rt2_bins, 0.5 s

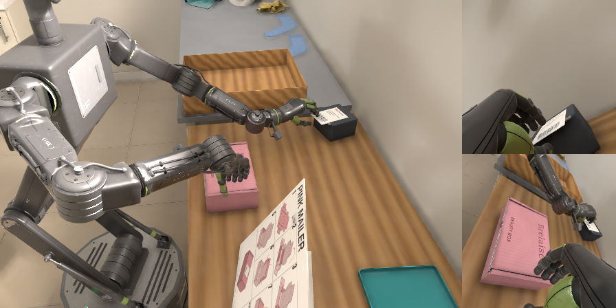R 498 -109 919, 1 0 -100, 10 99 0, 44, tips 15 18 124, 21 77 126, 4 76 125, -13 77 122, -27 79 109. L 726 331 867, 67 42 -62, -52 -33 -79, 26, tips 15 -27 125, 21 -68 125, 4 -67 125, -13 -68 122, -27 -70 109. Base. Camera 661 -858 1639, -15 77 -62, 98 17 -3

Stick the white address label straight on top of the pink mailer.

0 128 128 128 128 128 128 138 128 128 128 128 128 128 128 128 128 128 128 128 128 128 128 141 136 127 128 128 128 186 128 128 128 128 128 128 128 128 128 128 128 128 128 128 128 128 128 128
